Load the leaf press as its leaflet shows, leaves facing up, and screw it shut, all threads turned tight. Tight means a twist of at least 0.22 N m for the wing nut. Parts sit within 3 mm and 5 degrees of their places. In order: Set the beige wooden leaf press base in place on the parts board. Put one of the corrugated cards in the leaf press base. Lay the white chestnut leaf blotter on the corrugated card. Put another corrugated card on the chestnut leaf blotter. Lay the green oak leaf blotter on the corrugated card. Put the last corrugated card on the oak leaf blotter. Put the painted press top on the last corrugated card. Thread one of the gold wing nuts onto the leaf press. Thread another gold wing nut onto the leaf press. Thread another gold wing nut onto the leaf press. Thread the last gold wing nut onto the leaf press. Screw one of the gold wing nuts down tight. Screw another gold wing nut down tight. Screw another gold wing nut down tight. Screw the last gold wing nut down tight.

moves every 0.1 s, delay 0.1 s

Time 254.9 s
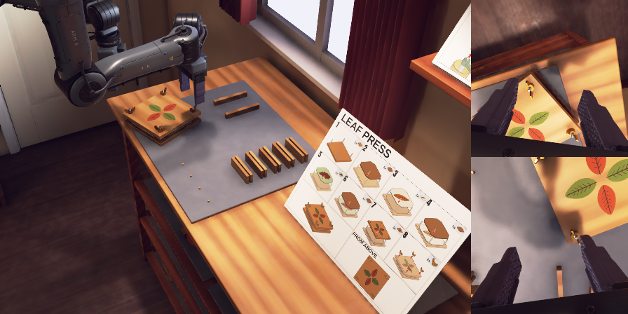C541 R468724571501600500443500582070e410671508 L409723588500600500501500600070e326663618

done
